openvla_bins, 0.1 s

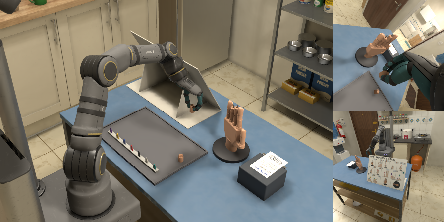R 93 -17 1561, 0 81 59, 83 33 -44, 11, tips 13 26 104, 20 49 106, 5 51 105. Base. Camera 1111, 0 -80 -59

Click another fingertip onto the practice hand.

138 122 126 129 117 120 0 128 129 127 128 128 128 128 128 128 128 128 128
